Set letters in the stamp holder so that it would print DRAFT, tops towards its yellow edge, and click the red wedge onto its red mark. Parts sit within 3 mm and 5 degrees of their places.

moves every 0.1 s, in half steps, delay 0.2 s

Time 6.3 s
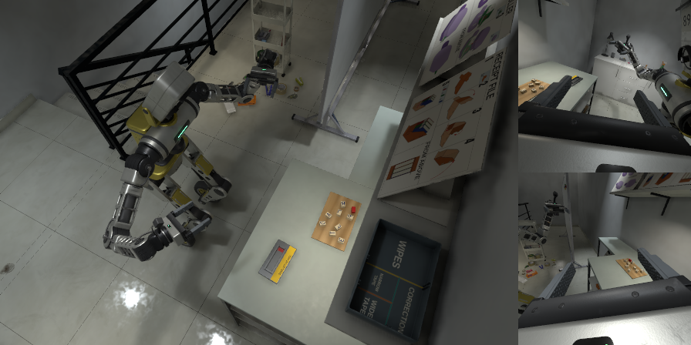C558 R440767380577507564562466429110e351811372 L489766515477507403403499523110e469826576

R500460500e500460500 L500460500e500460500
R500460500e500460500 L500460500e500460500
R500462500e500462500 L500462500e499462498
R500466500e501464502 L500466500e497464499
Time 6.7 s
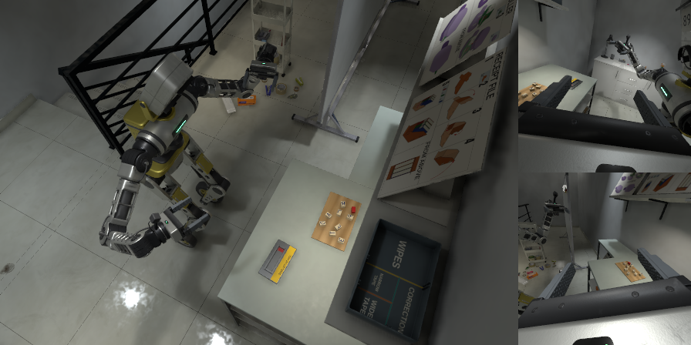C558 R440759380577507564562466429110e351802372 L489757515477507403403499523110e469817576

R500474500e500472504 L500474500e493472498
R500484500e499482503 L500484500e495484498
hold
L500500500
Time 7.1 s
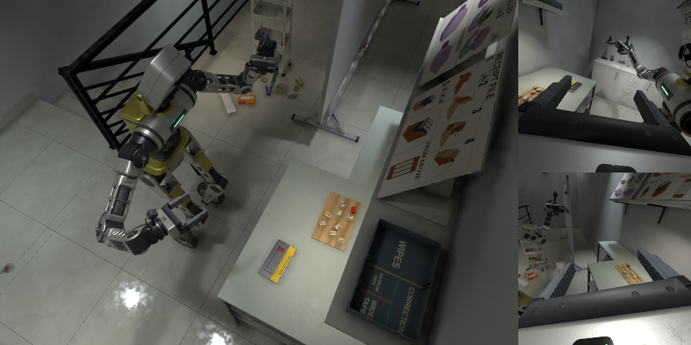C558 R440753380577507564562466429110e351796372 L489751515477507403403499523110e468811575

hold
hold
hold
R519506482500508504497
R542512465497516510491
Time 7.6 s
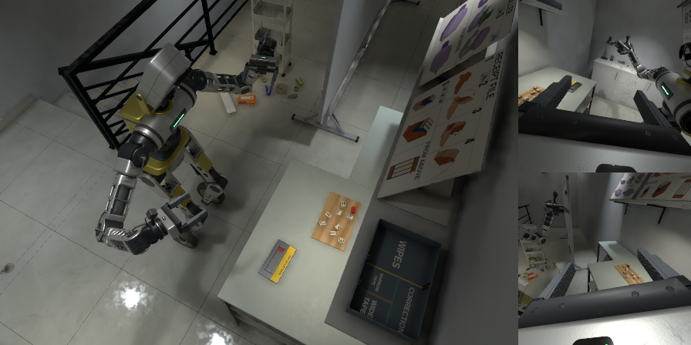C558 R440753380577507564562466429110e351796372 L489752515477507403403499523110e468811575

R564518448496522512500
R578522434497528516495
R582524428498534518500
R582524428500536517494
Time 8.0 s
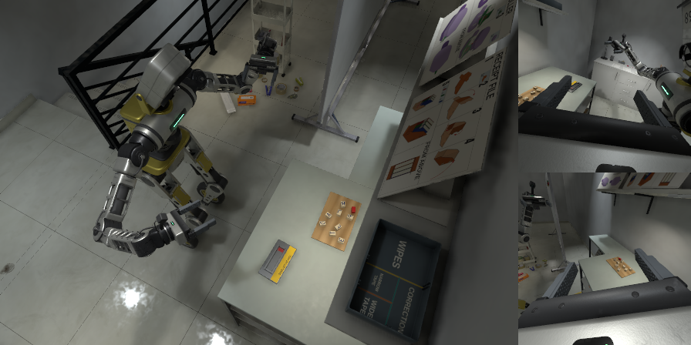C558 R453757369584516551553470421096e353788369 L489751515477507403403499523110e468811575

R579526432500536517500
R576528435502536516495
R570528437502538516500
R567528440504538516495
